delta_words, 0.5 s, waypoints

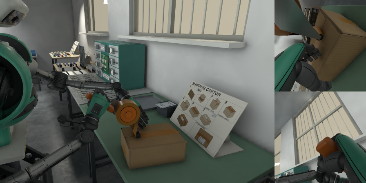R -180 263 779, -18 -10 98, 56 -83 2, 0, tips 13 49 118, 19 37 76, 5 35 75, -9 29 75, -19 29 74. L 20 458 869, 58 81 7, -22 7 97, 73, tips 15 -3 124, 20 -92 125, 4 -90 125, -13 -90 121, -27 -91 109. Base. Camera 574, 0 31 95, 100 -1 0

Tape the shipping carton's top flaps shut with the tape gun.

R left 55 down 19 near 13 tipaway 1 tipright 4t502515494i500498494m500500494r500498495l503499494 L left 1 down 14 away 3 tipaway 2 tipleft 1 close 15t500500500i506513501m500500500r500500500l499499500 B500500500
